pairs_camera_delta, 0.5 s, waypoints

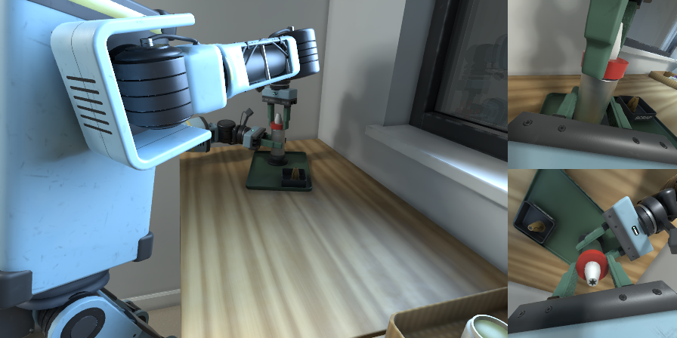R 84 -154 1003, 1 91 42, -75 -27 61, 51. L 94 -92 1028, 94 22 -25, -32 39 -86, 47. Base. Camera 421, -1 -91 -41

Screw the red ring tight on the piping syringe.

R: position x=+1 y=-1 z=+0 rotation rx=+0.9 ry=+59.6 rz=+26.6 grip=-12 | L: position x=-1 y=+1 z=+0 rotation rx=+0.3 ry=+0.0 rz=+0.1 grip=-10 | base forward=+0 left=+0 turn_left=+0.0
